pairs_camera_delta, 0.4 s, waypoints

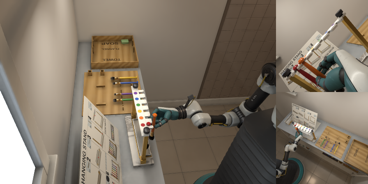R 72 146 1079, -56 59 -57, -83 -43 37, 10, tips 15 34 124, 23 59 125, 6 58 125, -10 43 56, -22 42 51. Base. Camera 1016, 6 -73 -68

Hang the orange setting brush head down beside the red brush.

position x=-30 y=+3 z=-5 rotation rx=+0.3 ry=+0.0 rz=+0.2 grip=-10 thumb thumb_x=+0 thumb_y=+10 thumb_z=-3 index index_x=-1 index_y=-4 index_z=-1 middle middle_x=+0 middle_y=-7 middle_z=-3 ring ring_x=+0 ring_y=+0 ring_z=+0 little little_x=+0 little_y=+0 little_z=+0 | base forward=+0 left=+0 turn_left=+0.0
